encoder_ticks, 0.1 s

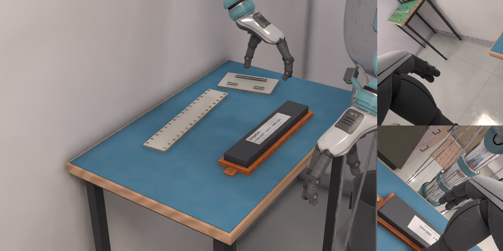R joints -46 100 -32 107 -27 31 22, 69 -416 146, 0 1 -100, -30 95 1, 93, tips 16 -7 124, 21 101 125, 4 100 125. L joints 5 6 -65 104 -28 -84 65, 283 -25 135, 0 0 -100, -100 0 0, 96, tips 15 12 123, 21 -106 124, 4 -106 125. Torso joints 489. Base. Camera 957 496 736, -50 -70 -51, -80 60 -3
1521,3181,1681,3261,1746,2397,2296,93,16,-7,124,21,101,125,4,100,125,2109,2112,1308,3227,1733,1089,2784,96,15,12,123,21,-106,124,4,-106,125,489,0,0,2048

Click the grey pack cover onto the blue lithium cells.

1535,3188,1659,3258,1771,2404,2270,93,15,-8,124,21,100,125,4,100,125,2110,2112,1309,3225,1735,1091,2785,96,15,12,123,21,-106,124,4,-106,125,490,0,0,2048
